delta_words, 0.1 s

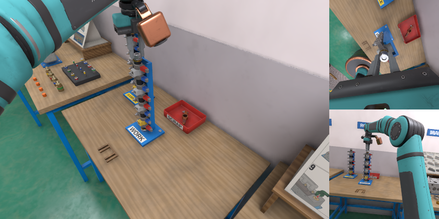R -92 256 583, 0 100 0, 91 0 42, 23. Base. Camera 633, 0 65 76, 100 0 0

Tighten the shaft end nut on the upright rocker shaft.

R right 1 near 1 tipaway 0 open 15 B500500500
